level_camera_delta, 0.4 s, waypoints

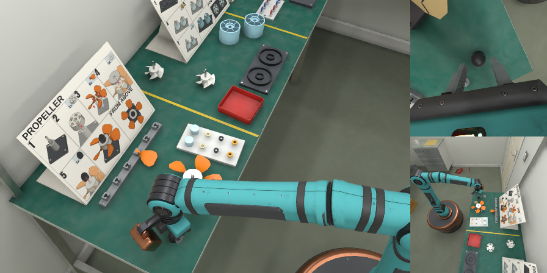R -70 1071 435, 0 100 0, 65 0 -76, 49. Camera 1920, 2 81 58, 100 -2 0

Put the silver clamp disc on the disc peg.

R505451520500521500509
